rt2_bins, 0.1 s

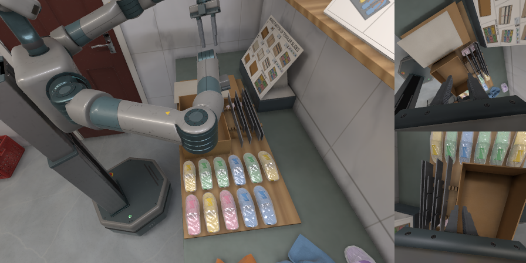R 577 -376 991, 15 -9 -98, -85 50 -18, 12. L 695 -164 1189, -14 -36 -92, 61 -77 21, 48. Base. Camera 138 -887 1631, 33 56 -76, 80 -59 -8

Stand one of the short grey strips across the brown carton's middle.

0 143 123 125 124 121 128 230 128 128 128 128 128 128 160 128 128 128
